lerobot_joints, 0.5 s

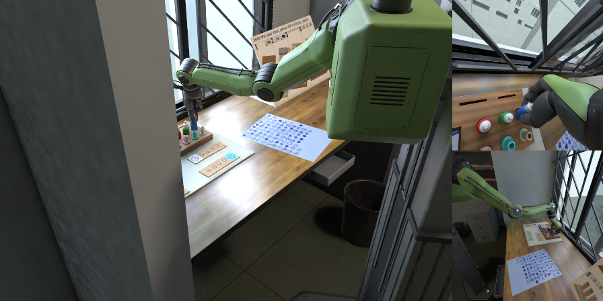R joints 35 30 53 -82 61, 545 -493 824, -10 19 -98, 19 -96 -20, 16, tips 15 30 125, 25 61 126, 6 62 125, -10 43 56. Torso joints 740. Base. Camera 215 737 1552, 14 -81 -57, -99 -16 -2
{"j1.pos": 34.7, "j2.pos": 29.5, "j3.pos": 53.2, "j4.pos": -82.3, "j5.pos": 61.4, "grip.pos": 16, "thumb_x.pos": 14.5, "thumb_y.pos": 30.5, "thumb_z.pos": 124.8, "index_x.pos": 24.6, "index_y.pos": 60.9, "index_z.pos": 125.6, "middle_x.pos": 5.7, "middle_y.pos": 61.6, "middle_z.pos": 125.0, "ring_x.pos": -9.9, "ring_y.pos": 43.2, "ring_z.pos": 55.7, "t1.pos": 739.6, "forward.pos": 0.0, "left.pos": 0.0, "turn_left.pos": 0.0}

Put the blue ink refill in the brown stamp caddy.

{"j1.pos": 29.6, "j2.pos": 30.1, "j3.pos": 59.6, "j4.pos": -78.1, "j5.pos": 59.8, "grip.pos": 1, "thumb_x.pos": 16.9, "thumb_y.pos": 46.2, "thumb_z.pos": 120.2, "index_x.pos": 22.5, "index_y.pos": 50.6, "index_z.pos": 121.9, "middle_x.pos": 5.6, "middle_y.pos": 56.6, "middle_z.pos": 123.0, "ring_x.pos": -9.9, "ring_y.pos": 42.6, "ring_z.pos": 56.0, "t1.pos": 739.6, "forward.pos": 0.0, "left.pos": 0.0, "turn_left.pos": 0.0}
